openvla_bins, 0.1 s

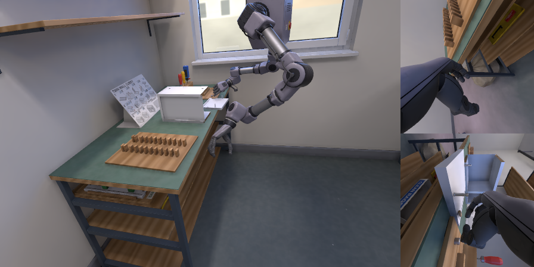R 111 -313 1793, -73 48 50, -42 27 -87, 6, tips 15 31 109, 22 62 110, 5 44 74, -11 40 66, -27 37 60. L 106 97 1075, 16 98 -11, 98 -16 -6, 65, tips 15 -6 124, 24 -87 125, 5 -87 125, -14 -86 122, -36 -87 109. Base. Camera 1417, -11 -88 -47

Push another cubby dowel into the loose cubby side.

129 130 129 128 128 128 17 128 128 128 128 128 128 128 128 128 128 128 128 128 128 128 128 128 128 128 128 128 173 128 128 128 128 128 128 128 128 128 128 128 128 128 128 128 128 128 128
